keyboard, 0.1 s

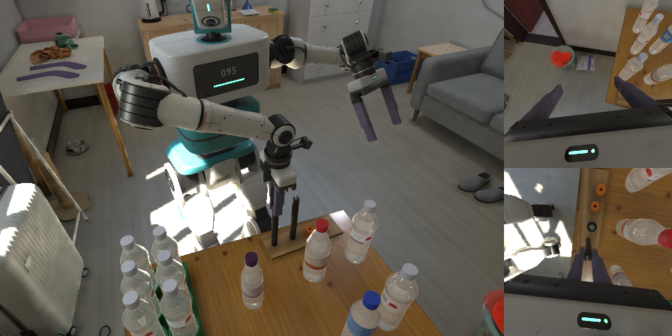R 54 637 620, 0 100 0, 34 0 -94, 19. L 384 486 795, 38 82 -43, -75 0 -66, 128. Base. Camera 1496, -1 62 78, 100 2 0

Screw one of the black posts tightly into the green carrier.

R> a2 r11 s1 x19
